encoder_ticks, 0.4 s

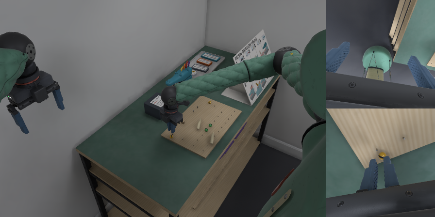R joints 59 62 -82 103 71 -75 -35, 706 -405 62, 0 0 -100, -98 20 0, 13. L joints 101 37 -88 100 100 -97 63, 783 115 499, 0 0 -100, 0 -100 0, 110. Torso joints 769. Base. Camera 153 374 1007, 46 -60 -65, -81 -58 -4
2723,2752,1120,3224,2853,1195,1644,13,3195,2474,1050,3183,3182,943,2766,110,769,0,0,2048

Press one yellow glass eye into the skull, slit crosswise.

2712,2747,1118,3220,2849,1203,1651,13,3195,2474,1050,3184,3182,943,2766,110,769,0,0,2048
